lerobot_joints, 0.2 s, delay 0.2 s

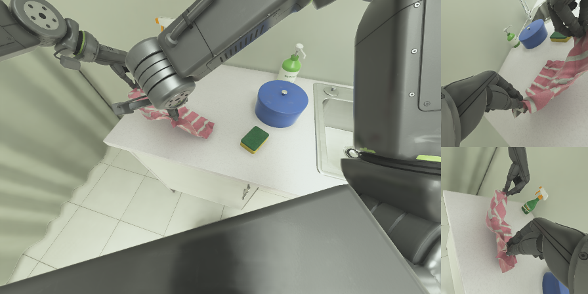R joints 132 13 -113 122 79 -68 108, 426 28 1089, 3 1 -100, 100 5 3, 0, tips 12 32 106, 21 41 105, 7 42 106, -8 36 47, -18 35 43. L joints 115 40 -115 84 133 -52 -40, 579 129 1094, 2 -3 -100, -36 93 -3, 0, tips 12 -32 106, 20 -42 106, 6 -43 107, -9 -36 47, -18 -35 43. Torso joints 735. Camera 121 -17 1390, 50 -14 -86, -26 -97 0
{"right_j1.pos": 131.5, "right_j2.pos": 13.5, "right_j3.pos": -113.1, "right_j4.pos": 122.2, "right_j5.pos": 79.3, "right_j6.pos": -67.8, "right_j7.pos": 108.4, "right_grip.pos": 0, "right_thumb_x.pos": 12.5, "right_thumb_y.pos": 32.4, "right_thumb_z.pos": 106.2, "right_index_x.pos": 20.8, "right_index_y.pos": 41.2, "right_index_z.pos": 105.3, "right_middle_x.pos": 7.1, "right_middle_y.pos": 42.4, "right_middle_z.pos": 106.3, "right_ring_x.pos": -8.4, "right_ring_y.pos": 35.7, "right_ring_z.pos": 46.9, "right_little_x.pos": -18.2, "right_little_y.pos": 34.9, "right_little_z.pos": 42.7, "left_j1.pos": 114.6, "left_j2.pos": 40.1, "left_j3.pos": -114.8, "left_j4.pos": 83.5, "left_j5.pos": 133.2, "left_j6.pos": -51.6, "left_j7.pos": -40.3, "left_grip.pos": 0, "left_thumb_x.pos": 12.4, "left_thumb_y.pos": -32.4, "left_thumb_z.pos": 106.1, "left_index_x.pos": 20.1, "left_index_y.pos": -42.2, "left_index_z.pos": 105.6, "left_middle_x.pos": 6.4, "left_middle_y.pos": -43.4, "left_middle_z.pos": 106.6, "left_ring_x.pos": -8.6, "left_ring_y.pos": -36.2, "left_ring_z.pos": 46.8, "left_little_x.pos": -18.5, "left_little_y.pos": -35.5, "left_little_z.pos": 42.9, "t1.pos": 735.2}

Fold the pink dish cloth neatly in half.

{"right_j1.pos": 139.5, "right_j2.pos": 17.3, "right_j3.pos": -105.4, "right_j4.pos": 123.8, "right_j5.pos": 89.9, "right_j6.pos": -65.7, "right_j7.pos": 94.6, "right_grip.pos": 0, "right_thumb_x.pos": 14.9, "right_thumb_y.pos": 55.7, "right_thumb_z.pos": 98.2, "right_index_x.pos": 16.9, "right_index_y.pos": 31.2, "right_index_z.pos": 101.3, "right_middle_x.pos": 4.4, "right_middle_y.pos": 32.7, "right_middle_z.pos": 101.2, "right_ring_x.pos": -8.5, "right_ring_y.pos": 35.9, "right_ring_z.pos": 46.8, "right_little_x.pos": -17.7, "right_little_y.pos": 34.2, "right_little_z.pos": 43.4, "left_j1.pos": 128.6, "left_j2.pos": 53.5, "left_j3.pos": -117.2, "left_j4.pos": 97.5, "left_j5.pos": 130.5, "left_j6.pos": -57.4, "left_j7.pos": -30.1, "left_grip.pos": 0, "left_thumb_x.pos": 14.4, "left_thumb_y.pos": -54.0, "left_thumb_z.pos": 98.2, "left_index_x.pos": 17.7, "left_index_y.pos": -32.9, "left_index_z.pos": 101.8, "left_middle_x.pos": 4.4, "left_middle_y.pos": -32.9, "left_middle_z.pos": 101.3, "left_ring_x.pos": -9.0, "left_ring_y.pos": -35.6, "left_ring_z.pos": 47.1, "left_little_x.pos": -18.1, "left_little_y.pos": -35.5, "left_little_z.pos": 43.0, "t1.pos": 735.7}
